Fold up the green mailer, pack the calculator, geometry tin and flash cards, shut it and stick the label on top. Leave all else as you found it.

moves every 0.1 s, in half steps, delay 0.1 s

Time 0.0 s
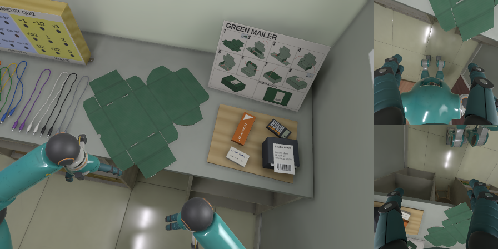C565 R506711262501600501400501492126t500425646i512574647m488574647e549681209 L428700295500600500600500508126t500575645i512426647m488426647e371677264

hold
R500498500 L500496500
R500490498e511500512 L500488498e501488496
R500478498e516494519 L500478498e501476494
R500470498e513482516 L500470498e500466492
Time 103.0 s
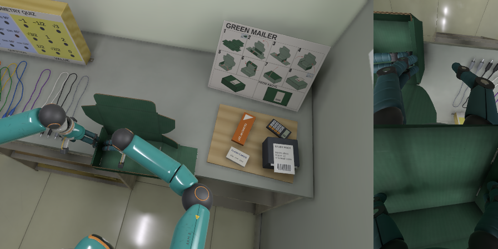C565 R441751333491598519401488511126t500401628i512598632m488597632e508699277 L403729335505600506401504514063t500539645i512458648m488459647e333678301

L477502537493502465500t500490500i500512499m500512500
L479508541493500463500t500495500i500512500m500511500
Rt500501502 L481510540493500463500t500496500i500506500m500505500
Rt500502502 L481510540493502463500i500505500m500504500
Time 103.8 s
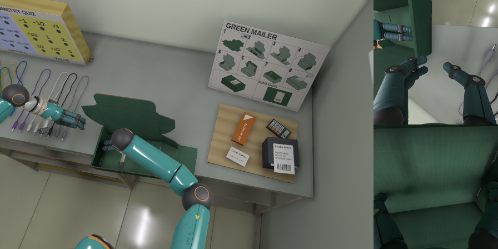C565 R441751333491598519401489511126t500401628i512598631m488597632e509699277 L395728352558581496420558513024t500520644i512478646m488479646e322687292

L515506585498500490500t500505502i500499501m500497501
L549504564
Rt500503502 L574502526m500497501e561496533
Ri500508493 L562500492e520496510
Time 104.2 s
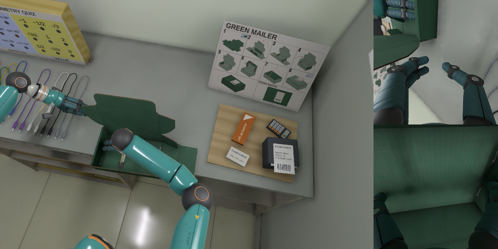C565 R441751333491598519401489511126t500401629i512598631m488597632e508699277 L399729366565576494425565512027t500523645i512478646m488478646e334690300

L535494469
L508498456
Rt500503503 L495492456
L494496471
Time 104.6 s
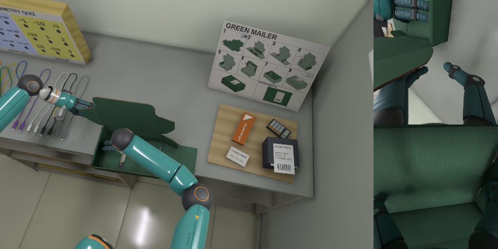C565 R441751333491598519401489510126t500401628i512598631m488597632e508699277 L408728360564577495424564512030t500524646i512477646m488477647e334689299

hold
hold
hold
Rt500504503i500507494 L497500494i500498500
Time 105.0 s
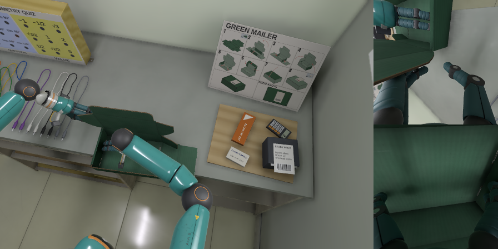C565 R441751333491598519401489510126t500401629i512598631m488597632e508699277 L407727357564577495424564512029t500524646i512478646m488477647e330689297

Rt500501500i500510491m500504498 L494500491
R498516500t500500499i500511490 L495500493
R496518503500500510500t500499499i500511490m500503498
R496518503i500512489m500503497
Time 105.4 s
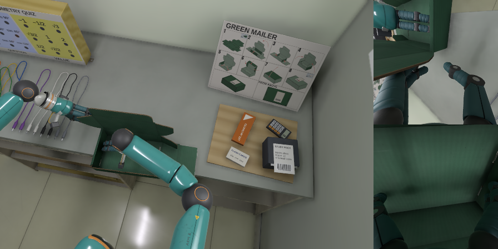C565 R441751333490598519401488509126t500399626i512599631m488599632e509699277 L406727355564577495424564512030t500524646i512477646m488477647e329689296

Rm500504496 L499502504
L492504524
Ri500513488m500505496 L481506540
L454506525500500502500i500499501
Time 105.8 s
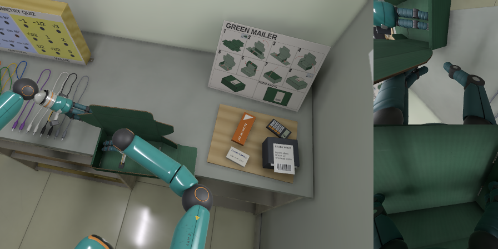C565 R441752333490598519401488509126t500399626i512599631m488599631e509699277 L405727358564577494424564512030t500524646i512476646m488477647e330689297

L432506495501498506500i500501500
Ri500514485m500504497 L442508452505498515500i500501500e433478460
Ri500515483 L472510418509498523500e427466451
Ri500516482m500504496 L489512400509498527500
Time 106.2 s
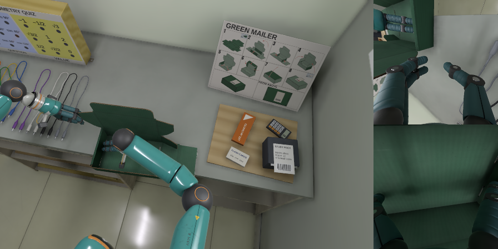C565 R441752333491598519401489509126t500399626i512600632m488600630e509699277 L394728353558582497419557513030t500524646i512477647m488477647e323687293

Ri500516481 L493514400509500525500
Ri500516481 L498518398507500523500
Ri500516479 L507518399506498521500
Rt500502503i500516479 L511518400508498519500
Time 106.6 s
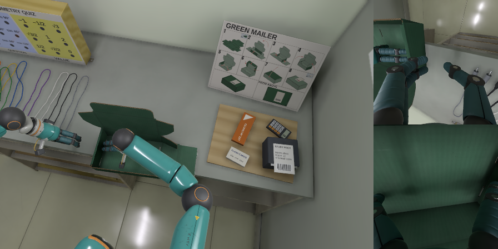C565 R442752333491598519401489510126t500399626i512600631m488601630e508699277 L393732331541591504410540515030t500524646i512477647m488477647e311680283

Ri500516478m500504496 L515518401505500517500
Ri500515479 L522520404505500517500
Ri500514480m500503498 L534522414505498517500
Ri500514480m500501499 L562522443503498514500
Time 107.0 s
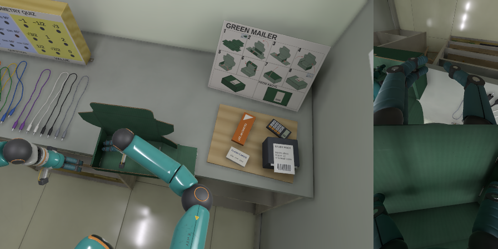C565 R442752333491598519401489510126t500399627i512600631m488601630e508699277 L397736310528595510405527516030t500524646i512477647m488477647e309677281

Ri500514480 L581520478500498510500e582550574
Ri500514480 L560514507
Ri500514480 L525506524500500502500
Ri500514480 L505502526
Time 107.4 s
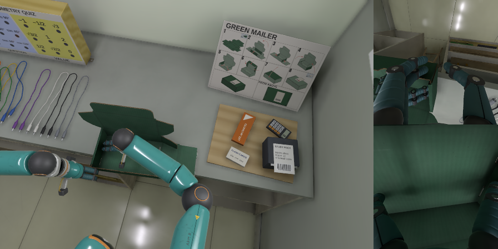C565 R442752333491598519401489510126t500399627i512601631m488600630e508699277 L410740306522597511403520515030t500524646i512477647m488477647e322685292

Rt500503501i500514480m500501499 L502500520
R492514500500500510500i500514480 L501500514
Ri500514480
Ri500513480
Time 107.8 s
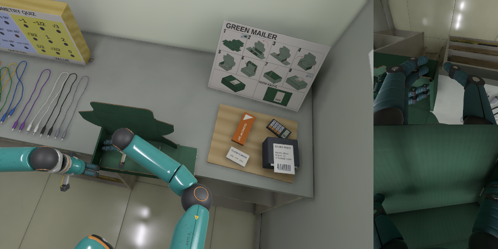C565 R442752334492598519401489511126t500399626i512601630m488600630e508699277 L410740309522597511403520516030t500524646i512477647m488478646e323686293

Ri500513480m500501499
Ri500513481 Lm500498501
Rt500502503i500513481 L500500510
Ri500513481 L498500513500500500500m500497501
Ri500513481 L498500511
Ri500513480 L495496507500500500500t500504500i500497500m500493501
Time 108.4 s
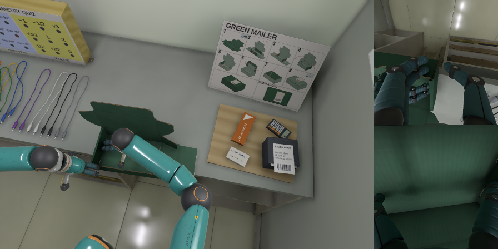C565 R442752334492598519401489511126t500399626i512601631m488600630e508699277 L410740309522597511403520516030t500524646i512477647m488478647e323686293

Rt500503502i500513481 L482474500499498506500t500510500i500490500m500485500
Ri500513481 L467450496499498515500t500503500i500497500m500491500
Ri500513481 L472446524498498519500t500508500i500491500m500487499
Ri500513481 L487460560494498520500t500508500i500491500m500491499
